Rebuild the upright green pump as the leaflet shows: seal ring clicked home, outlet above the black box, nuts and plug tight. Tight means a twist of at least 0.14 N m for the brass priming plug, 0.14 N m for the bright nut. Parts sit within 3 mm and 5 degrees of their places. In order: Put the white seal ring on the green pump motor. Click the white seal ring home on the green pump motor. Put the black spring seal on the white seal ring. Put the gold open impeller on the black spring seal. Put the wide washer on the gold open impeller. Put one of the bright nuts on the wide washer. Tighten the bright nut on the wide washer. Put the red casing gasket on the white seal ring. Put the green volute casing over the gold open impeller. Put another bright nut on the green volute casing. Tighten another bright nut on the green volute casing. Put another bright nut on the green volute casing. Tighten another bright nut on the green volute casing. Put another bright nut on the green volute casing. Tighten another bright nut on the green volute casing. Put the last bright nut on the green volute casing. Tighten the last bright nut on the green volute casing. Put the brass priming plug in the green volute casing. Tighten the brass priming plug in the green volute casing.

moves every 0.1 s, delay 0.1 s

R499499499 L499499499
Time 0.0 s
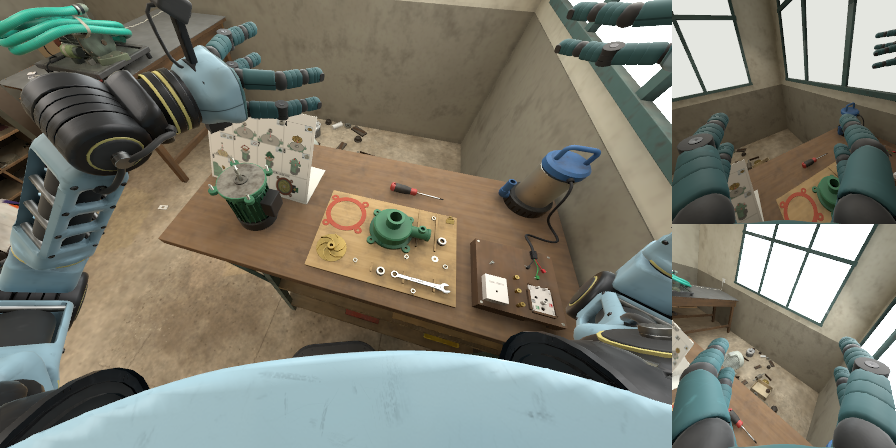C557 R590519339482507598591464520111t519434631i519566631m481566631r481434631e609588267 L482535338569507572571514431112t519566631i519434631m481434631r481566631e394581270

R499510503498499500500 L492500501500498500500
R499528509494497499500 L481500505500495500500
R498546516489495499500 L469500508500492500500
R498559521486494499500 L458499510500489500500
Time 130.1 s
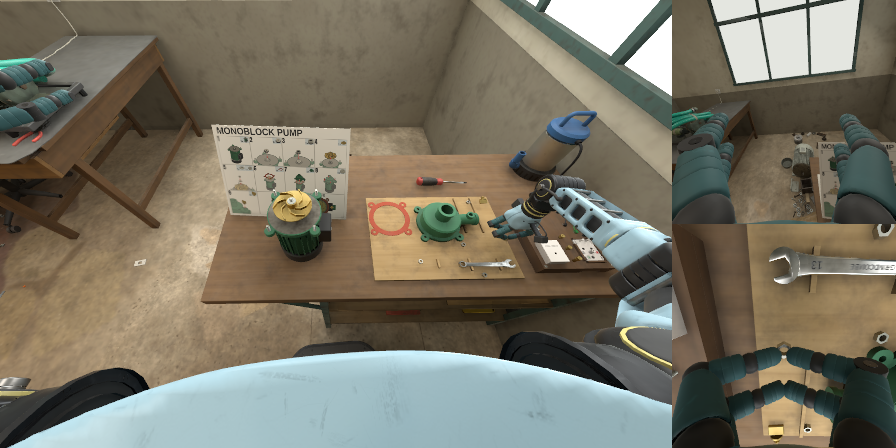C557 R636655340500600500400500493003t519490608i519510608m481507608r481493608e617572271 L388535331489507599599514510112t519566631i519434631m481434631r481566631e388590229

R480456509500477500500
R471457514500475501500
R462460518500474501500
R456463522500474501500
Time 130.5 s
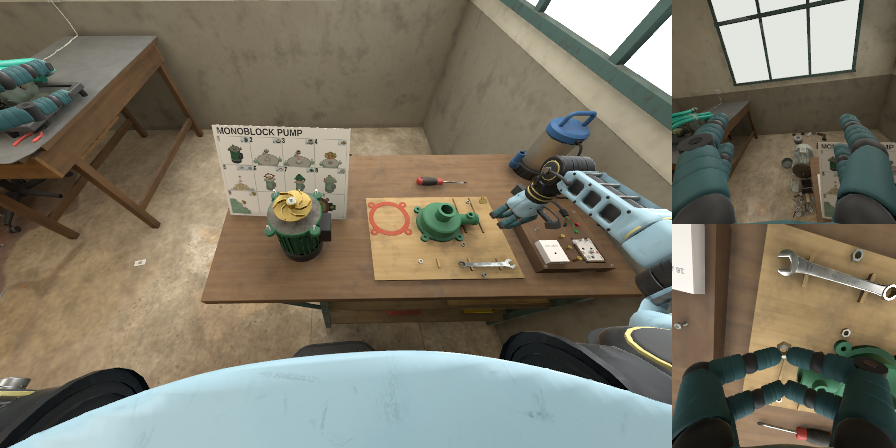C557 R630643343500600500404500471003t519490608i519510608m481507608r481493608e619568270 L388535331489507599599514510112t519566631i519434631m481434631r481566631e388591229

R452466524500474500500
R450468526500473500500
R448469526500473500500
R447470527500473500500
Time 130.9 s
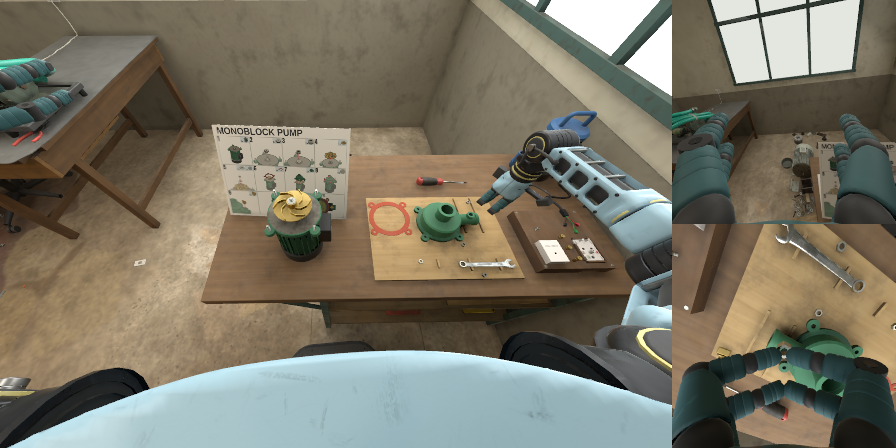C557 R613631352500600500419500442003t519490608i519510608m481507608r481493608e616567276 L388535331489507599599514510112t519566631i519434631m481434631r481566631e388590229

R447470527500474500500
R447470527500474500500
R447470525500474500500
R446471523500473500500
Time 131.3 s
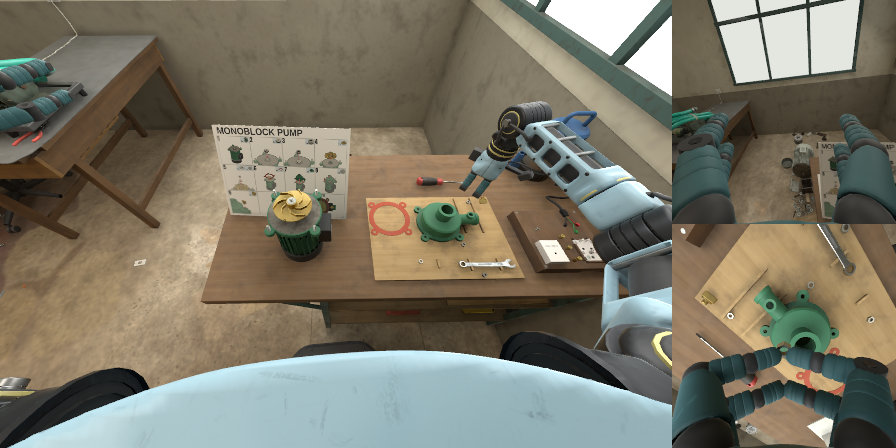C557 R599623360500600500436500423003t519490608i519510608m481507608r481493608e611567283 L388535331489507599599514510112t519566631i519434631m481434631r481566631e388590229

R445472519500473500500
R445474514500473500500
R444476508501474500500
R443478503501474500500
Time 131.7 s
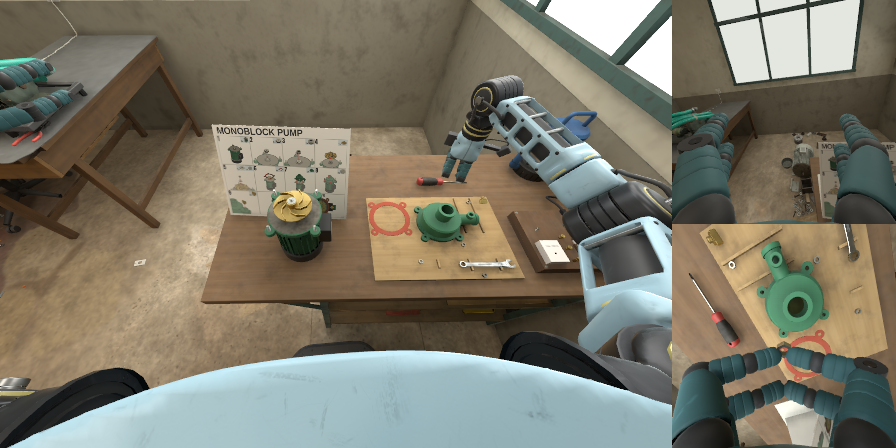C557 R580614366500600500464500407003t519490608i519510608m481507608r481493608e601565293 L388535331489507599599514510112t519566631i519434631m481434631r481566631e388591228

R442480497501474500500
R441481491500473500500
R440483486500473500500
R440485481500473501500
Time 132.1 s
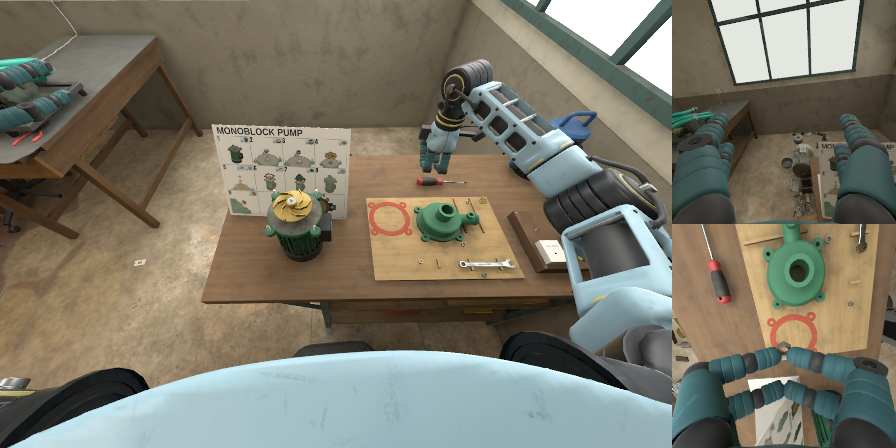C557 R563608366501600501489501401003t519490608i519510608m481507608r481493608e597564296 L388535331489507599599514510112t519566631i519434631m481434631r481566631e388591228

R439486479499473501500
R439486477499473501500
R439486477499474500500
R439487476500474500500e475491514
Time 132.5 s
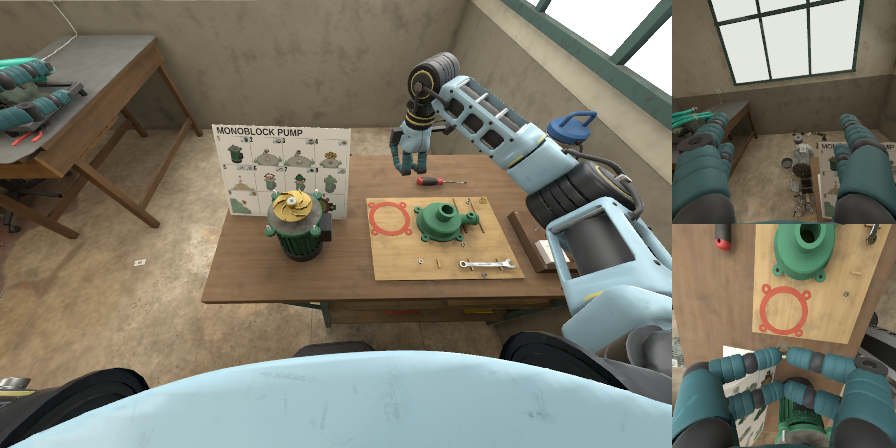C557 R544604360500600500518500402003t519490608i519510608m481507608r481493608e591564300 L388535331489507599599514510112t519566631i519434631m481434631r481566631e388591228

R439487476500474500500e473489514
R439488476500473501500e472485514
R440490476500473501500e469484514
R440492476500473501500
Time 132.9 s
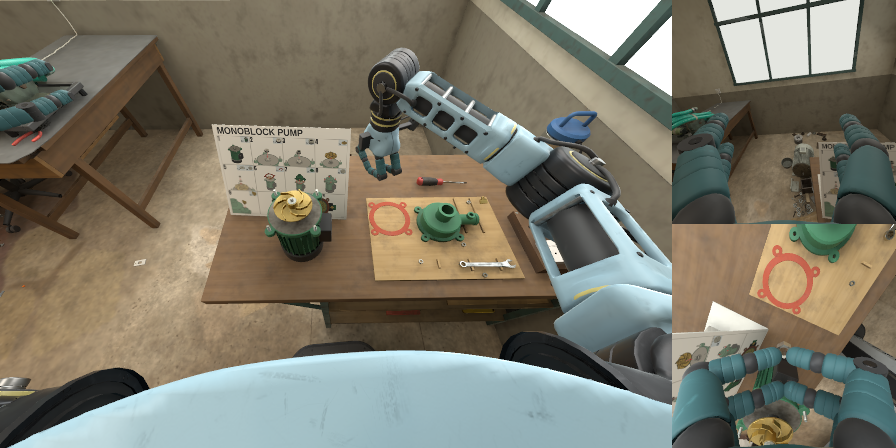C557 R522599352501600501549500413003t519490608i519510608m481507608r481493608e581560305 L388535331489507599599514510112t519566631i519434631m481434631r481566631e388590229

R440494475500474500500
R440496475499474500500
R440498474500474500500
R440500474500474501500
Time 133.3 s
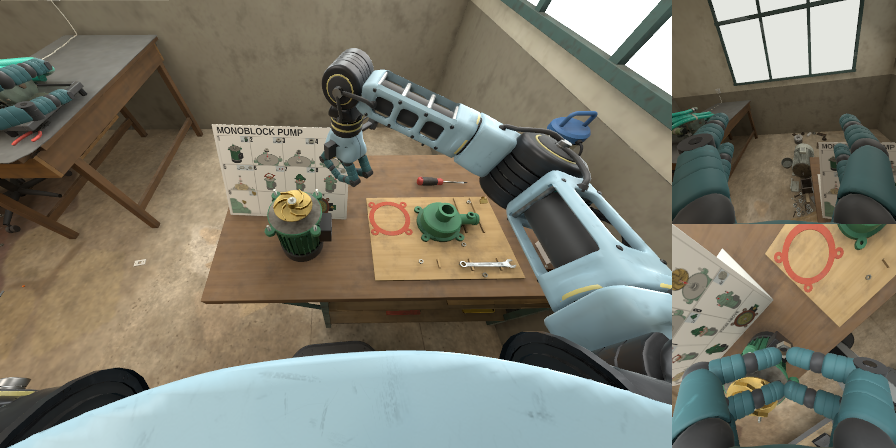C557 R505598346501600500569499428003t519491608i519510608m481507608r481493608e572557308 L388535331489507599599514510112t519566631i519434631m481434631r481566631e388590229

R440501474500474501500
R442503475500474501500
R447504477500476501500
R454504479500479501500
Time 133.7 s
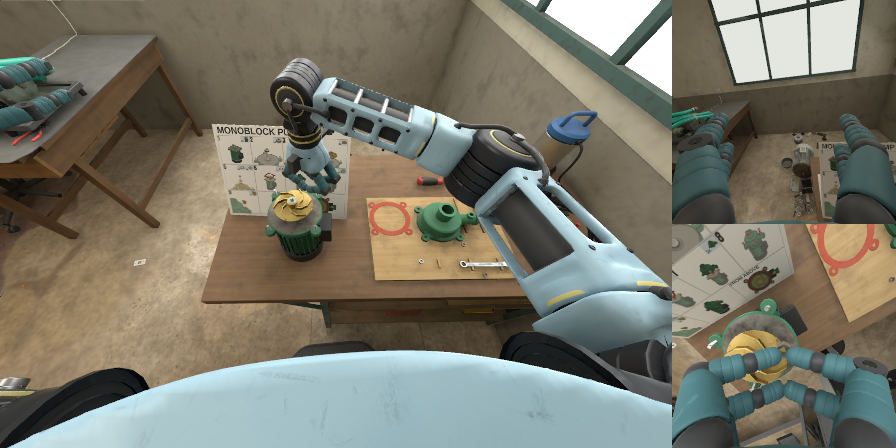C557 R484599337501600500588499453003t519491608i519510608m481507608r481493608e554556309 L388535331489507599599514510112t519566631i519434631m481434631r481566631e389590229

R464503483500484501500
R474501487501488501500
R484500492
R492500495501496500500
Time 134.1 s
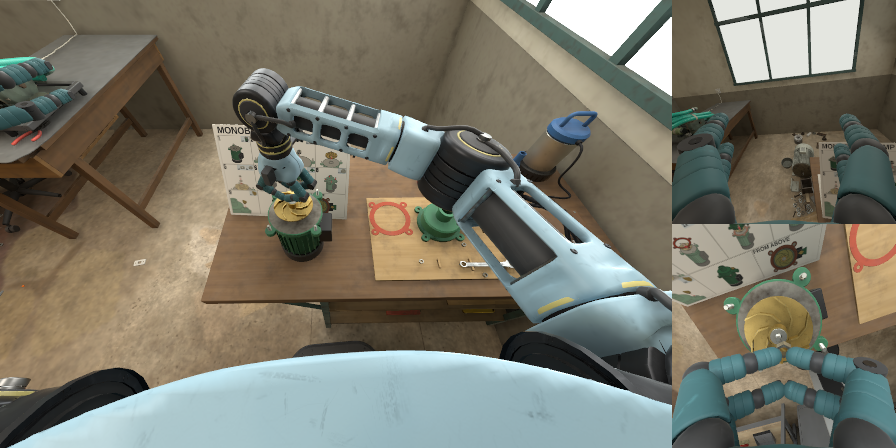C557 R474600333501600500595500467003t519491608i519510608m481507608r481493608e546555308 L388535331489507599599514510112t519566631i519434631m481434631r481566631e389590229

hold
hold
hold
hold
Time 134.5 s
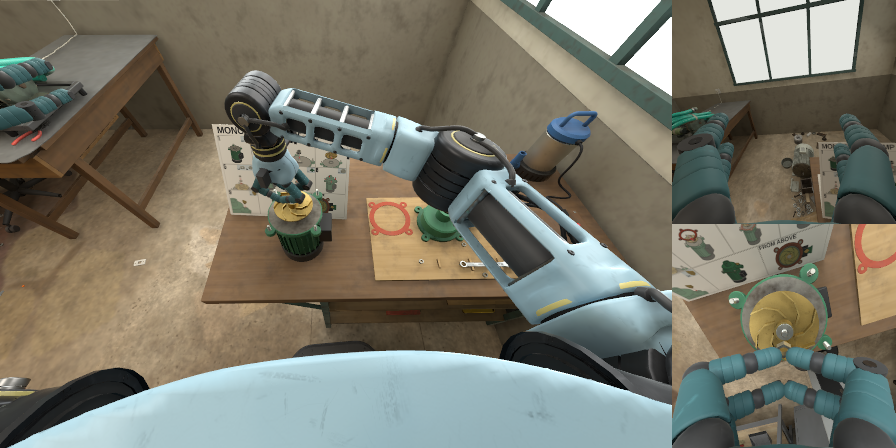C557 R473600333501600501595499469003t519491608i519510608m481507608r481493608e544555308 L388535331489507599599514510112t519566631i519434631m481434631r481566631e389590229

hold
R502499499
R503500499
hold
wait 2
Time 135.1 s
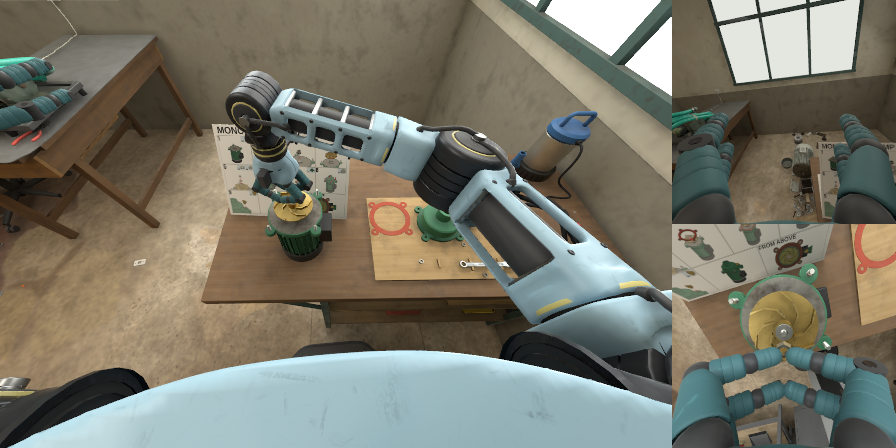C557 R473600333501600501595499469002t519491608i519509608m481507608r481493608e545555308 L388535331489507599599514510112t519566631i519434631m481434631r481566631e389590229

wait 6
R501504500496500502500
R501509500493500503500
R501513500493500503500
R501514499
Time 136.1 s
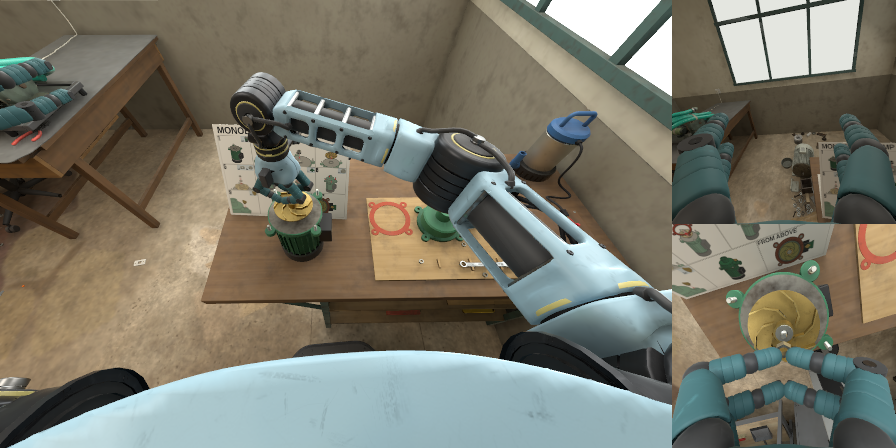C557 R473602333499600495595500469002t519491608i519509608m481507608r481493608e545557308 L388535331489507599599514510112t519566631i519434631m481434631r481566631e389590229

R501513499
R501510499
R501507499
R502505499
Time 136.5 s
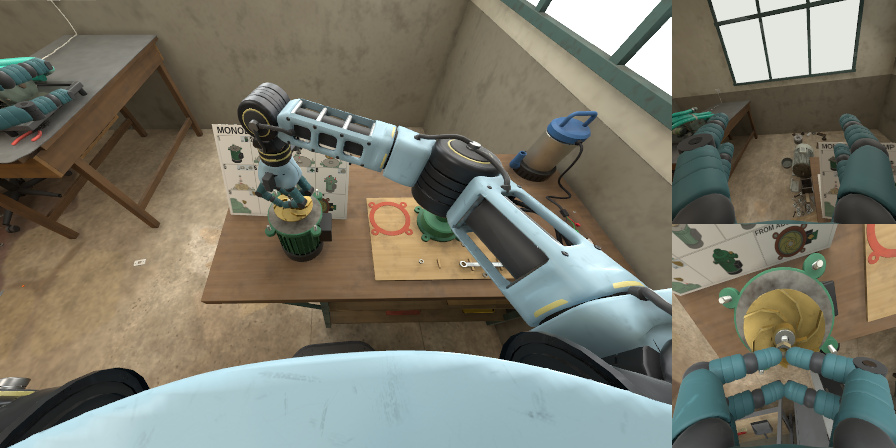C557 R473606333498600494595500469002t519491608i519509608m481507608r481493608e545559307 L388535331489507599599514510112t519566631i519434631m481434631r481566631e389590229

R502504499
R502503499
R501502499
R501502499
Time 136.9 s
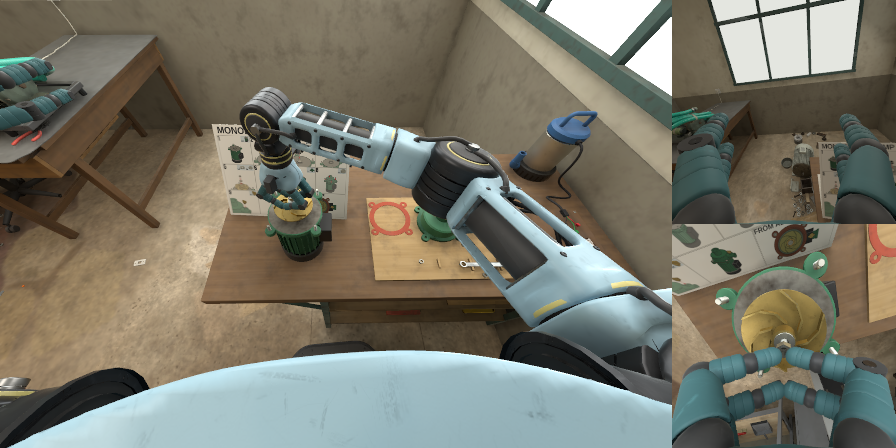C557 R473607333498600494595500469002t519491608i519509608m481507608r481493608e545559307 L388535331489507599599514510112t519566631i519434631m481434631r481566631e389590229

R501502499
R501503499
hold
hold
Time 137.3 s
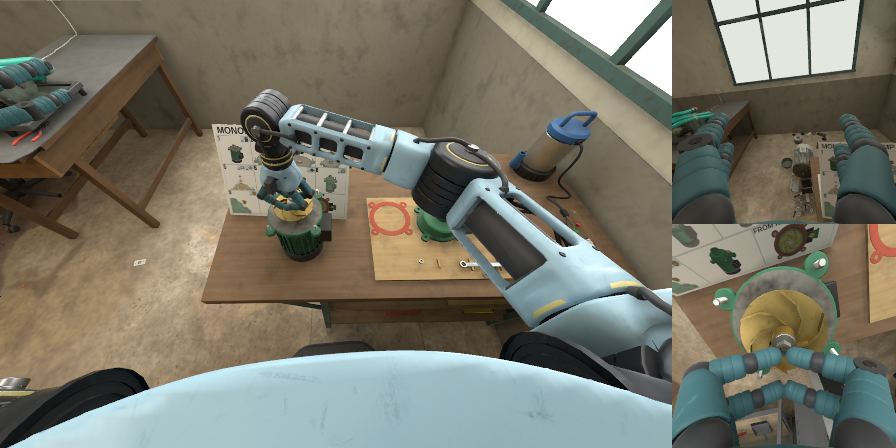C557 R473608333498600494595500469002t519491608i519510608m481507608r481493608e545560307 L388535331489507599599514510112t519566631i519434631m481434631r481566631e388590229

R500501498504500499500t500503498i500495497m500497498r500503498
R500500499506503498500t500505497i500493495m500494496r500506496
R497500500506519498500i500492495
R495500502504538499500
R493500503502552499500
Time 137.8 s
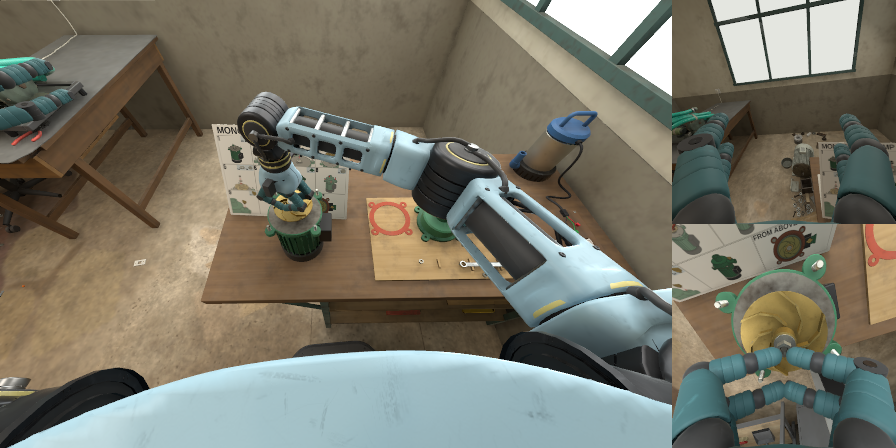C557 R472608333499600499591500460003t519491608i519510609m481506607r481494607e544559307 L388535331489507599599514510112t519566631i519434631m481434631r481566631e388590229

R493499505500559500500
R494499506500562500500
R496499507500563500500e488505495
R498499508500563500500
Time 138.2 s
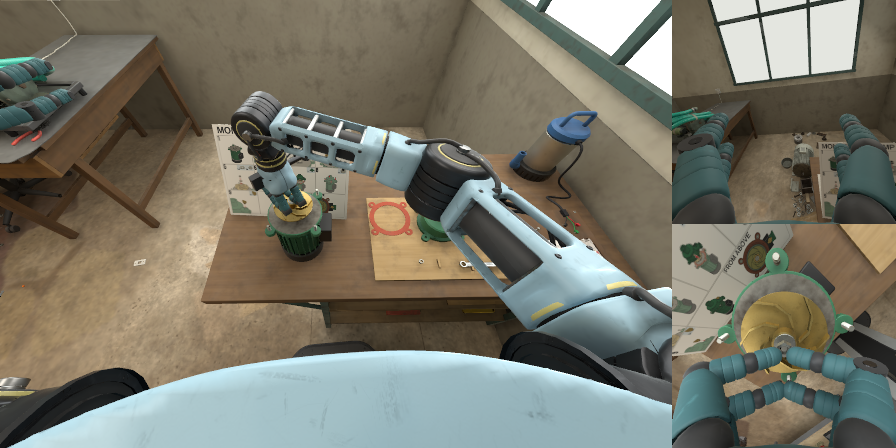C557 R470608335500600500557500418003t519491609i519510609m481506607r481494607e542559306 L388535331489507599599514510112t519566631i519434631m481434631r481566631e389590229

R499500508500564500500
R501500508500564500500
R503500508500564500500
R504500507500563500500
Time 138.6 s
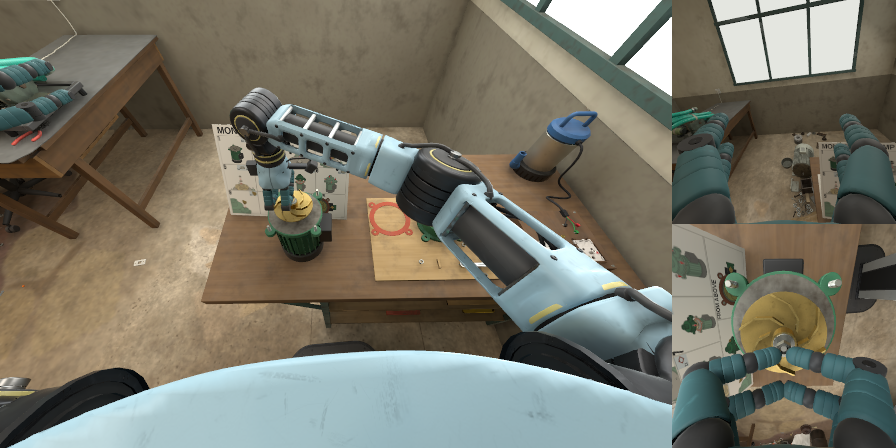C557 R470608338500600500491500400003t519490609i519510609m481506607r481494607e539561305 L388535331489507599599514510112t519566631i519434631m481434631r481566631e389590228

R506500506500563500500
R508500505501563500500
R509499504501564500500
R510500502500564500500
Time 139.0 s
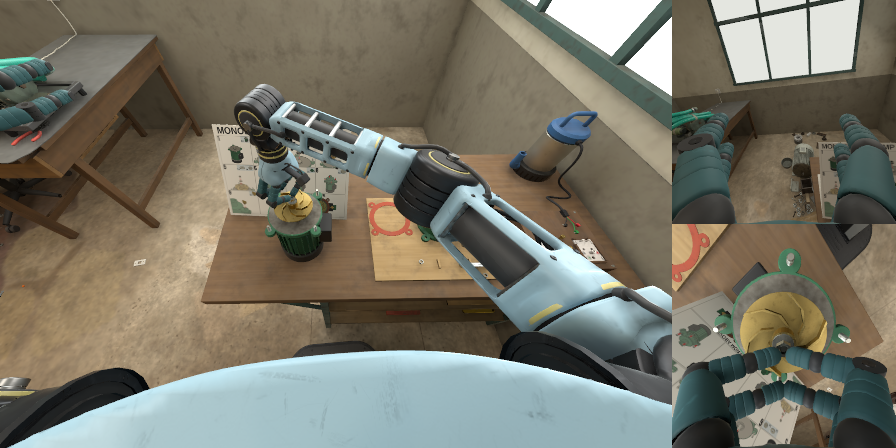C557 R471608341500600500424500435003t519490609i519509609m481506607r481494607e539562305 L388535331489507599599514510112t519566631i519434631m481434631r481566631e389590228

R510500501500560500500
R508500499500544501500
hold
R502499497500511500500
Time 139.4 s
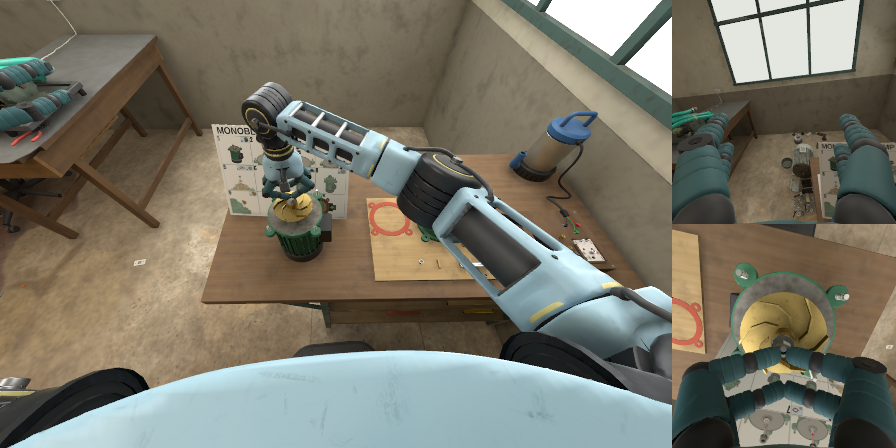C557 R474608342500600500401500485003t519490609i519509609m481506607r481494607e540563305 L388535331489507599599514510112t519566631i519434631m481434631r481566631e389591228

R501499497500504500500
hold
hold
hold
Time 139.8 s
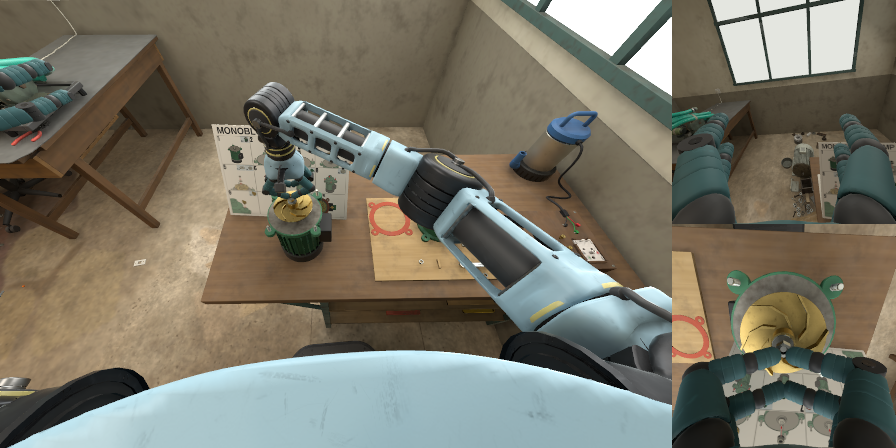C557 R474608342500600500400500495003t519490609i519509609m481506607r481494607e541564305 L388535331489507599599514510112t519566631i519434631m481434631r481566631e389591228

Rt500504497i500494496m500496497r500504497
R500500497500496500500t500501499i500498499m500499499r500501499
R497500496500479500500t500499500i500501500m500501500r500499500
R494499495500459500500t500497500i500504500m500503500r500497500
R492499495501443500500t500497500
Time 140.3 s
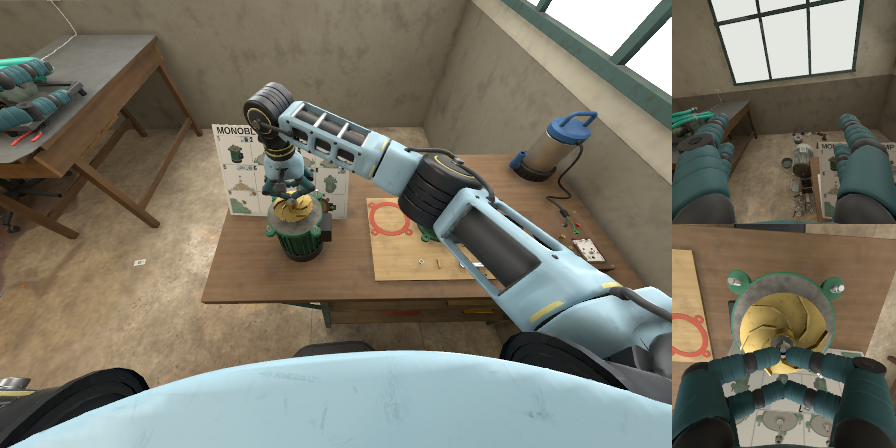C557 R474609342500600500401500484004t519489609i519509609m481507608r481493608e540563305 L388535331489507599599514510112t519566631i519434631m481434631r481566631e389591228

R492499494501435500500i500502500e493497498
R493499493500432500500
R495500491500432500500t500501500m500503500r500497500
R496499490500432500500m500503501r500497501
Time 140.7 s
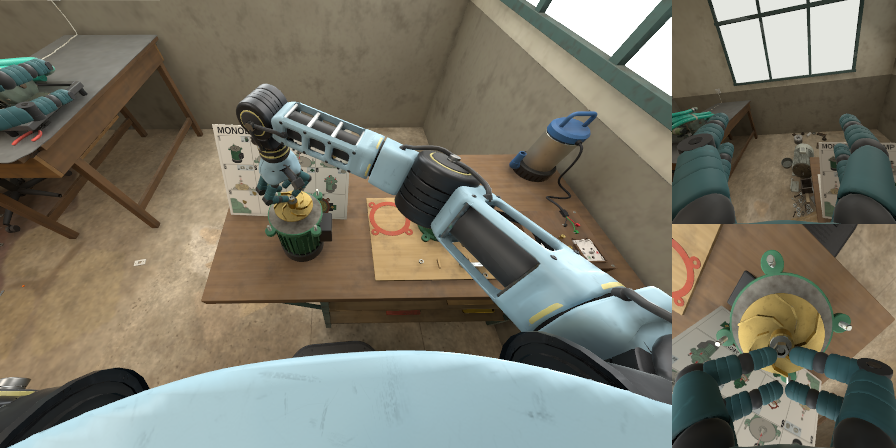C557 R471608341500600500434500425009t519487609i519512609m481509608r481491608e538562305 L388535331489507599599514510112t519566631i519434631m481434631r481566631e389590229

R497499488500432500500m500503501r500497501
R499499488500432500500m500502501
R501499488500431501500
R504499488500431501500
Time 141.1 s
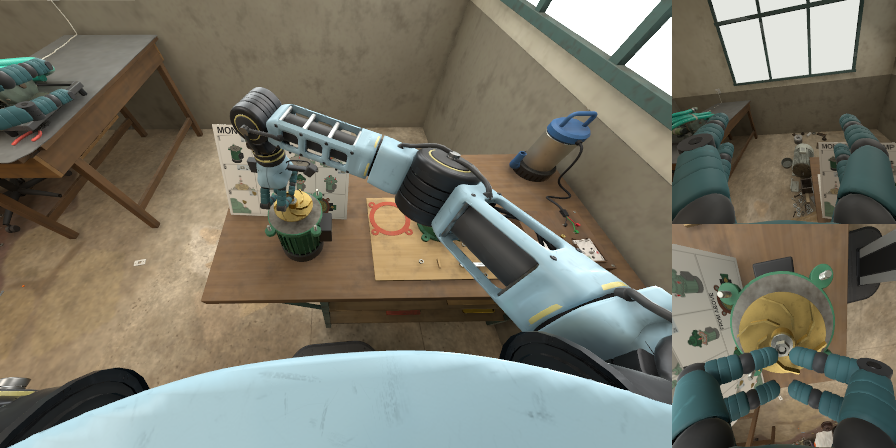C557 R470608338500600500493500400008t519488609i519512609m481512608r481488608e539561305 L388535331489507599599514510112t519566631i519434631m481434631r481566631e389590229

R506500489500431500500
R508500490500432500500
R509500491500432500500
R510499493500432500500
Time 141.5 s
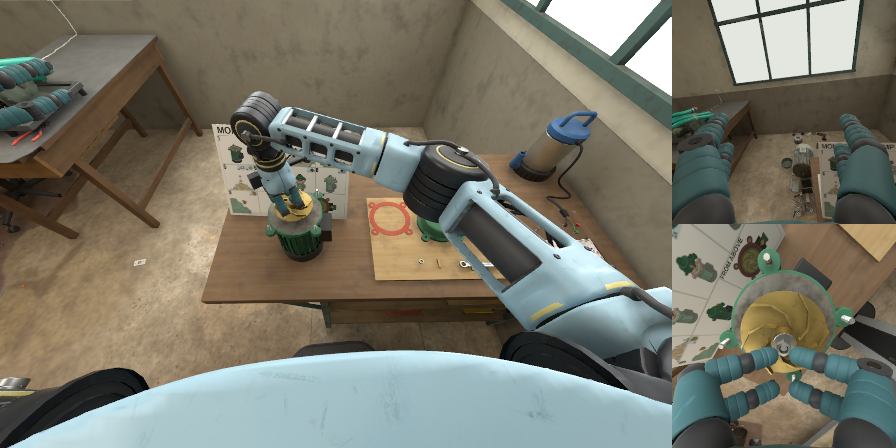C557 R471609334500600500570500428008t519488609i519512609m481512609r481488608e543560307 L388535331489507599599514510112t519566631i519434631m481434631r481566631e389590229

R511499494500432500500
R512499496500431500500
R513499498500431500500
R513500501500431500500e511499502
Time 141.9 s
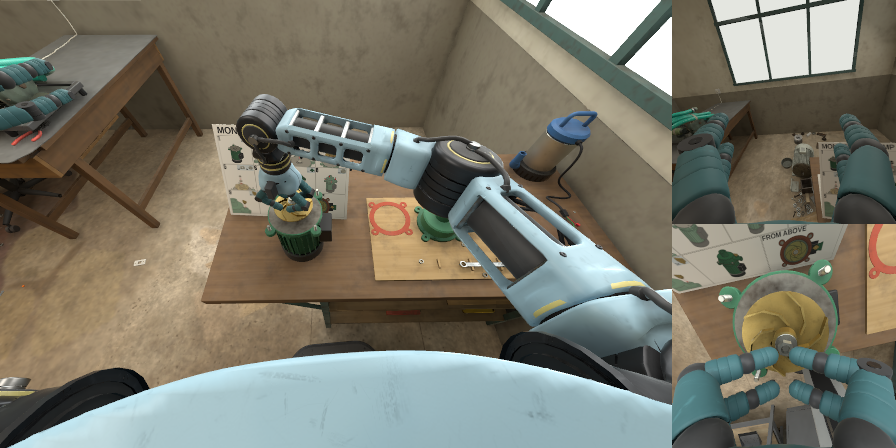C557 R474608333500600500600500495008t519488609i519512609m481512609r481488608e547558308 L388535331489507599599514510112t519566631i519434631m481434631r481566631e389590229

R512499503500432500500e508499502
R511499505500432500500
R509499506500432500500
R508499508500431500500
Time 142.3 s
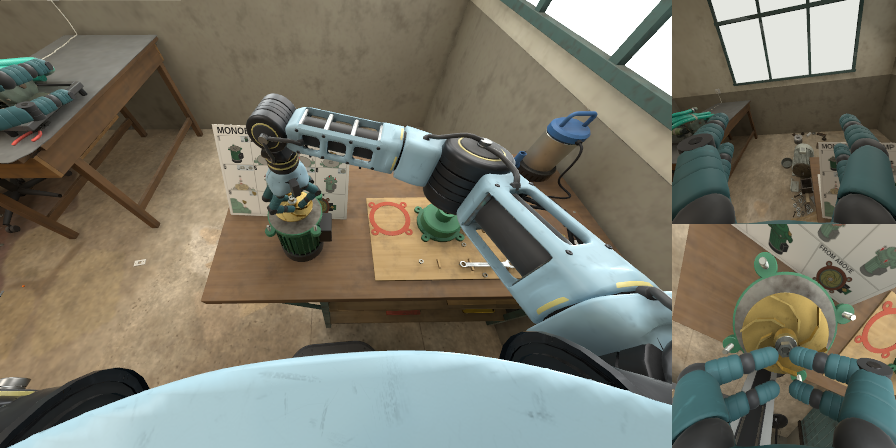C557 R477608334500600500577500564008t519488609i519512609m481512609r481488608e550557309 L388535331489507599599514510112t519566631i519434631m481434631r481566631e389590229

R506500508500431500500
R505500509500431500500
R503499510500432500500
R500499510500432500500
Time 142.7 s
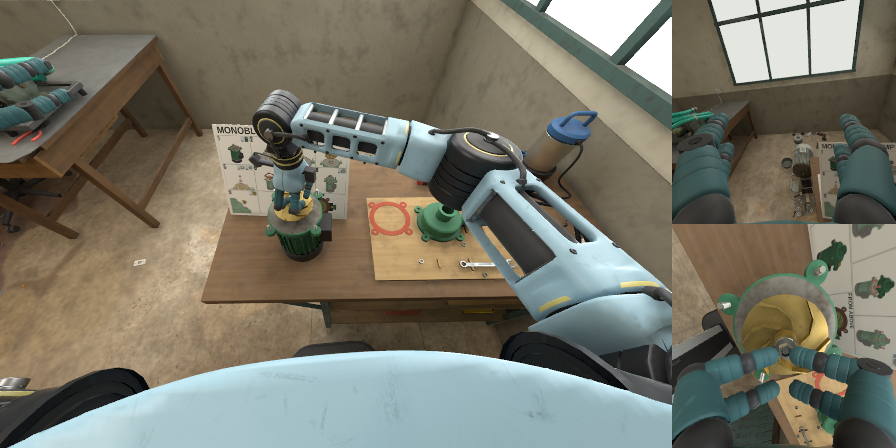C557 R479608337500600500512500599008t519488609i519512609m481512609r481488608e550555309 L388535331489507599599514510112t519566631i519434631m481434631r481566631e389590229

R498499509500435500500t500505500i500495500m500495500r500504500
R498500506500452500500
Rt500505500i500495500r500504500
Rt500500499i500500499m500495501r500504501
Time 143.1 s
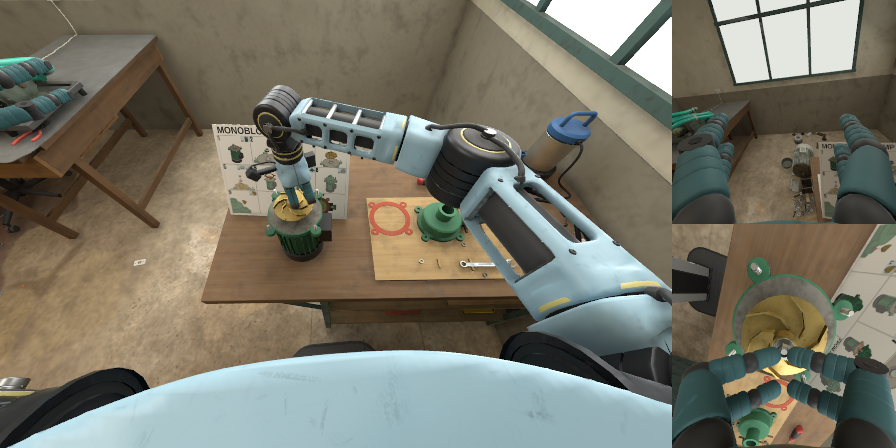C557 R478608340500600500455500589003t519490609i519510609m481509609r481490608e549554309 L388535331489507599599514510112t519566631i519434631m481434631r481566631e389590229

R502500499501500501500t500500499i500500499r500504500
R503500496501521500500t500504497i500495496m500497497r500503497
R504500493500543500500t500509494i500487491m500490490r500510491
R504500489500561500500t500513489i500481483m500484482r500516483
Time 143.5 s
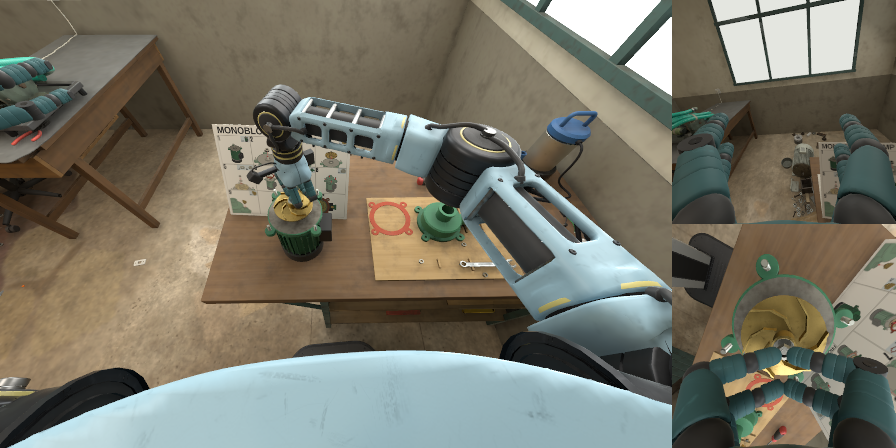C557 R478608340500600500456500590003t519491609i519510609m481506609r481493609e549554309 L388535331489507599599514510112t519566631i519434631m481434631r481566631e389590229

R503500488500569500500t500514488i500479481m500484483r500516484e503507500
R501500487500572500500m500485485e503509499
R499500487500573501500r500515486
R496500487500574501500
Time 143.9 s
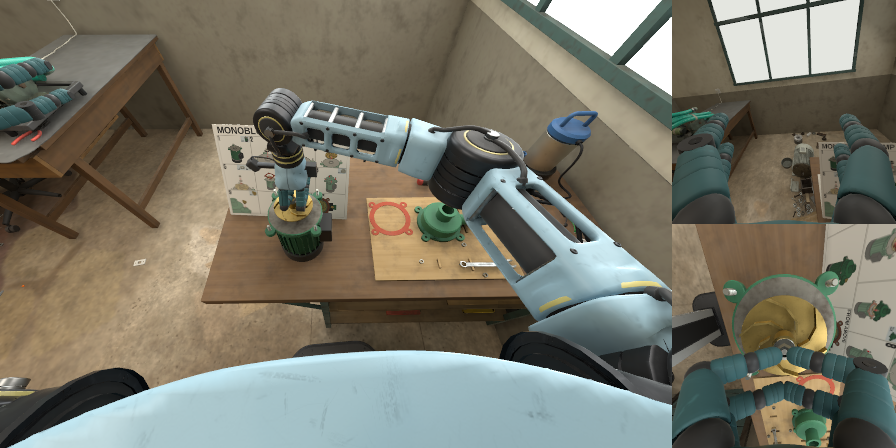C557 R479608337500600500517500598002t519491609i519510609m481504606r481495606e551556309 L388535331489507599599514510112t519566631i519434631m481434631r481566631e389590229

R494500488499574500500
R493500489499574500500
R491500491499574501500
R490500493500573501500
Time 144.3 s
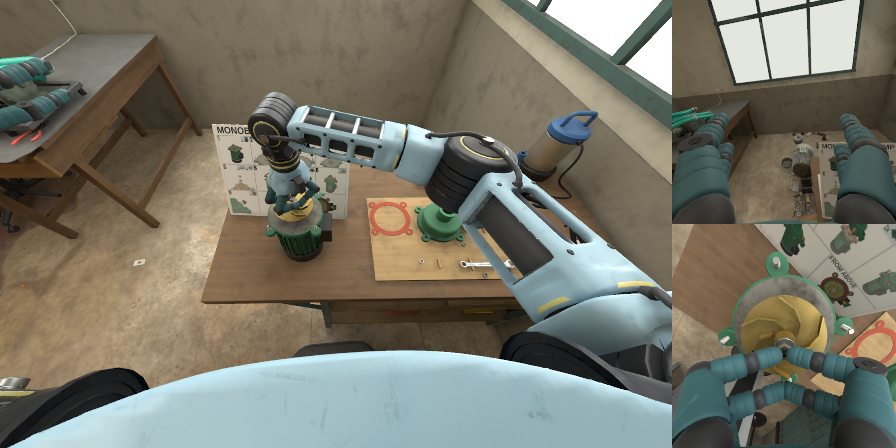C557 R477608334500600500588500547002t519491609i519510609m481505606r481495606e549558308 L388535331489507599599514510112t519566631i519434631m481434631r481566631e389590228

R489500495500573500500
R489500497500573500500
R489500500500574500500
R490500502500574501500e484507495
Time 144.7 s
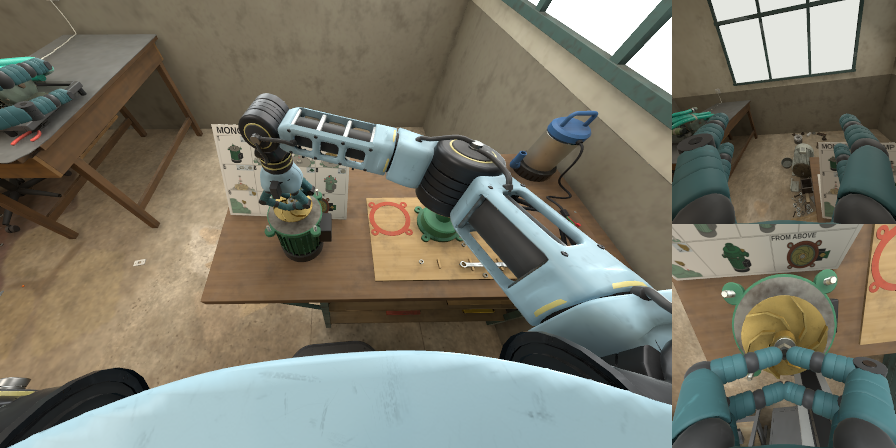C557 R473608333500600500595500469002t519491609i519510609m481505606r481495606e544559307 L388535331489507599599514510112t519566631i519434631m481434631r481566631e389590228

R491500504500574501500
R492500505500574501500
R494500507500574500500
R496500508500574500500
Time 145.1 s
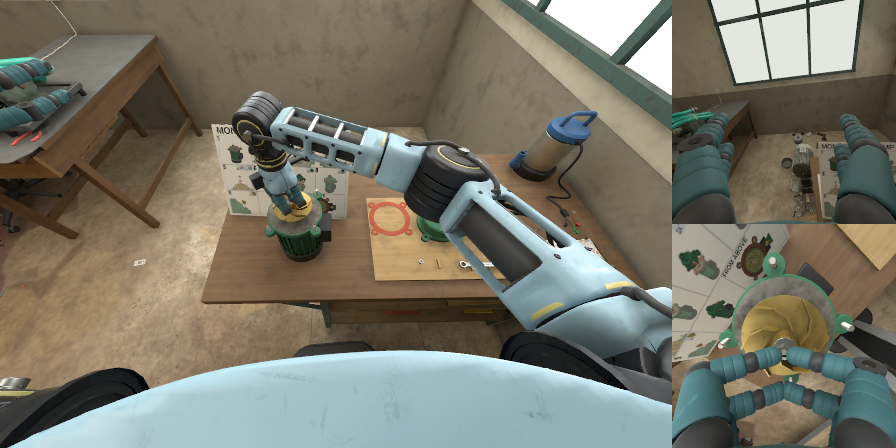C557 R471609335500600500552500415002t519491609i519510609m481505606r481495606e541560306 L388535331489507599599514510112t519566631i519434631m481434631r481566631e388590228

R498500509500574500500
R500500509500574500500
R502500509501574500500
R504500508501574500500
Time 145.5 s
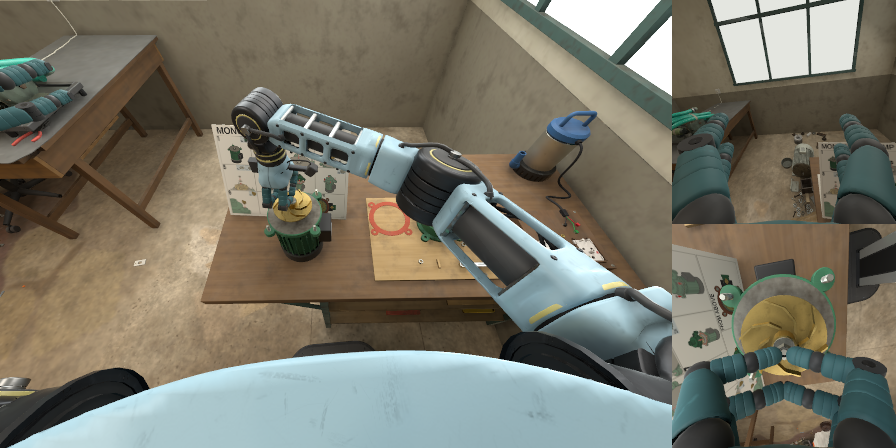C557 R470609339500600499475499403002t519491609i519510610m481505606r481495606e538561305 L388535331489507599599514510112t519566631i519434631m481434631r481566631e388591228

R506500507501573500500
R508500505500573500500
R509500504500570501500e505510500
R507500502500552500500
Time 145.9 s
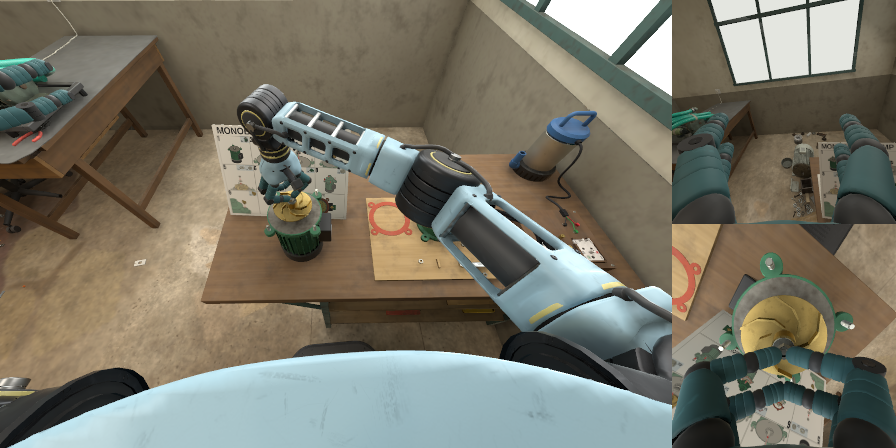C557 R472609342500600500413500451002t519491609i519510610m481505606r481495606e539562305 L388535331489507599599514510112t519566631i519434631m481434631r481566631e388590229

hold
R501500500500513500500
R500500500
hold
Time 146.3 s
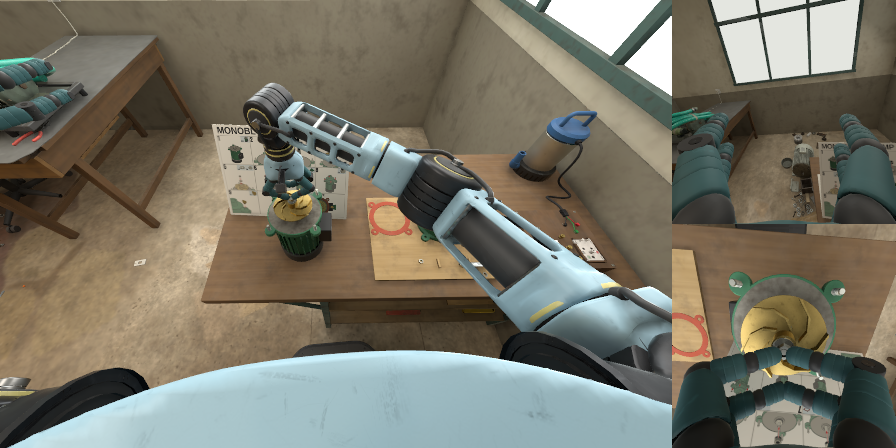C557 R474609342500600500400500494002t519491610i519509610m481505606r481495606e540564305 L388535331489507599599514510112t519566631i519434631m481434631r481566631e388590229

hold
Rt500511491i500484486m500488490r500512490
R499500500500497500500t500504497i500494496m500496497r500504497
R496500499500479500500t500499500i500501500m500501500r500499500
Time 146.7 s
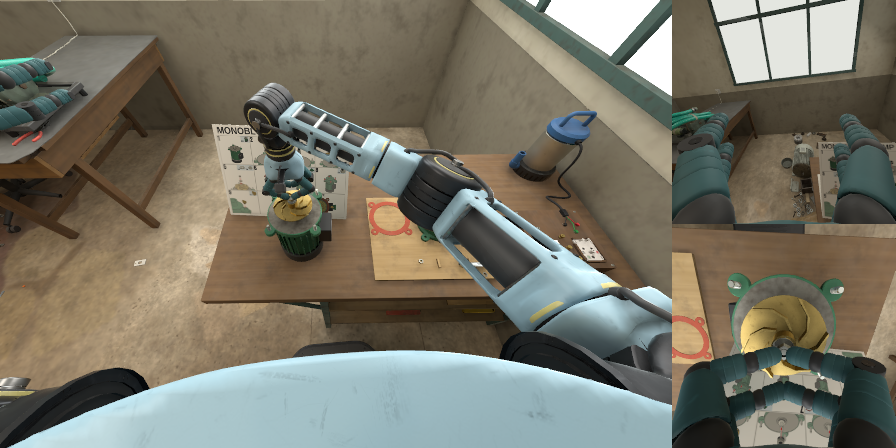C557 R474609342500600500400500494002t519490609i519509610m481505607r481495607e540564305 L388535331489507599599514510112t519566631i519434631m481434631r481566631e388590229

R493500498501459500500t500497500i500504500m500503500r500497500
R491500496501443500500t500496500m500503499r500497499
R491500494501435500500m500502499r500498499
R493499492500433500500
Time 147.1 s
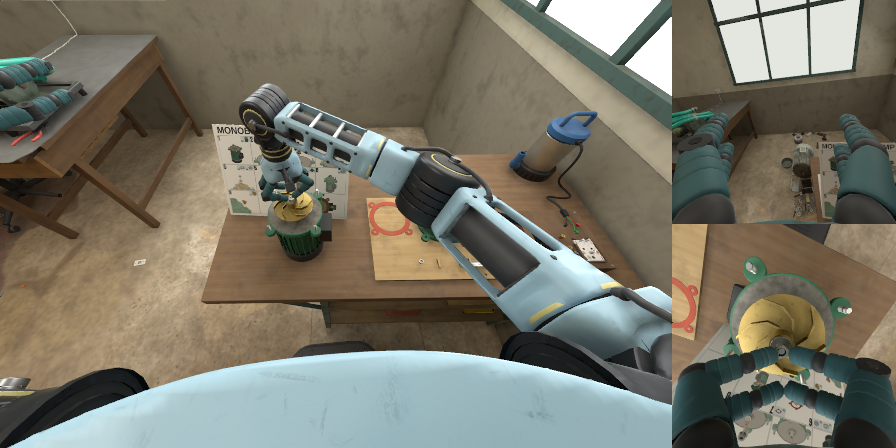C557 R472609342500600500411500454009t519487609i519512610m481508607r481492607e539563305 L388535331489507599599514510112t519566631i519434631m481434631r481566631e389590229

R495499491500432500500
R496499490500432500500
R498499489500432500500t500501500m500502501r500498501
R500499488500432500500i500499500m500503502r500497502
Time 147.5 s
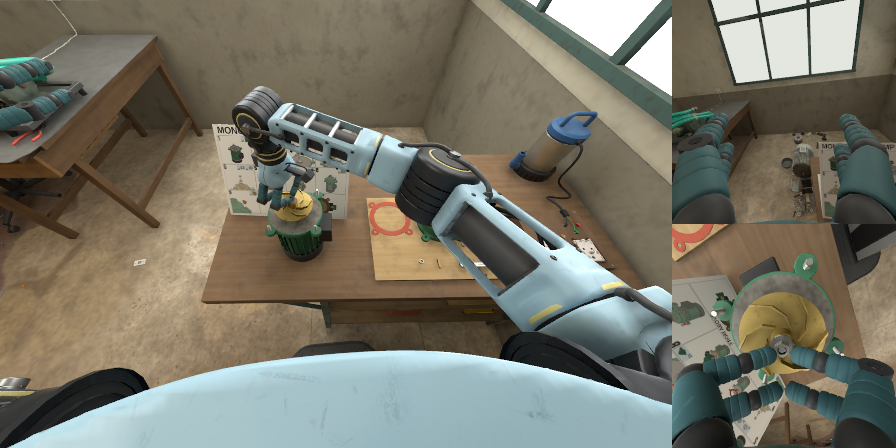C557 R470609339500600500466500406011t519486609i519513610m481509607r481491606e539561305 L388535331489507599599514510112t519566631i519434631m481434631r481566631e389590229

R502500488500431500500m500503502
R504500488500431500500r500498502
R506499489500431500500i500500499m500502501e508501502
R507499489500432500500
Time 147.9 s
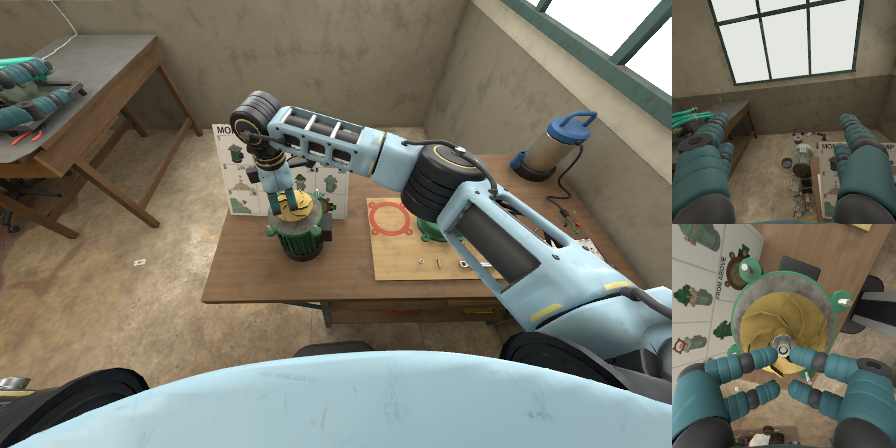C557 R470609335500600500547500412009t519487609i519513610m481512608r481488608e541560306 L388535331489507599599514510112t519566631i519434631m481434631r481566631e389590229

R509499491500432500500
R510500493500432500500
R511499495500432500500
R512499497500431500500
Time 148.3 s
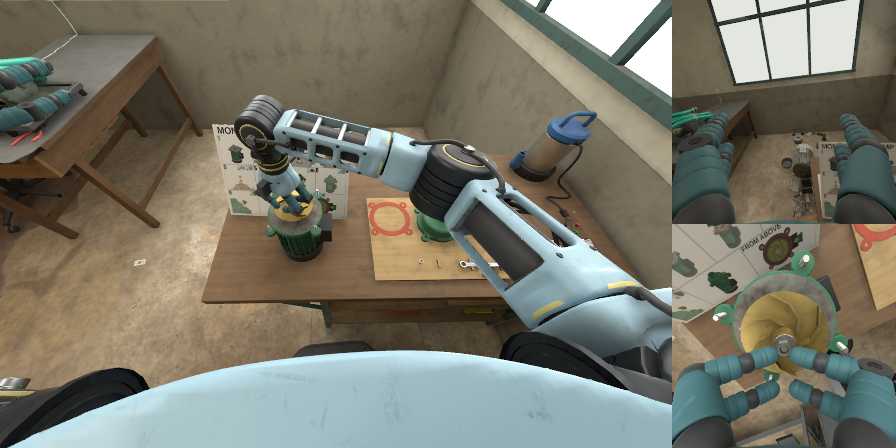C557 R472609333500600500591500459009t519487609i519513609m481512609r481488609e544560307 L388535331489507599599514510112t519566631i519434631m481434631r481566631e389591229

R512499498500431500500
R512500500500431500500
R512500502500432500500
R511499504500432500500
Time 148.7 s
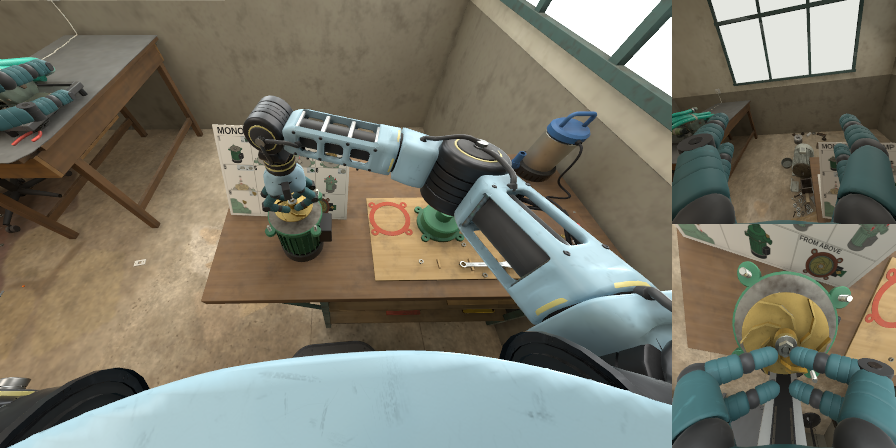C557 R476609333500600500591500541009t519487609i519513609m481512609r481488609e549558308 L388535331489507599599514510112t519566631i519434631m481434631r481566631e389590229

R510499506500432500500
R508500508500432500500
R506500509500431500500
R504499510500431500500
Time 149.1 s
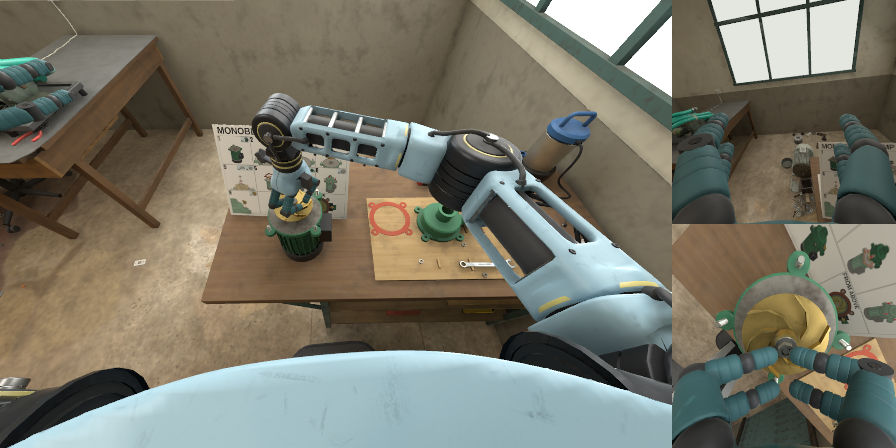C557 R478609335500600500548500588009t519487609i519513609m481512609r481488609e551557309 L388535331489507599599514510112t519566631i519434631m481434631r481566631e389591229

R502499510500431500500
R501499510501432500500e492499500
R499499509501435500500t500505499i500495500m500495500r500505500
R499499506500453500500
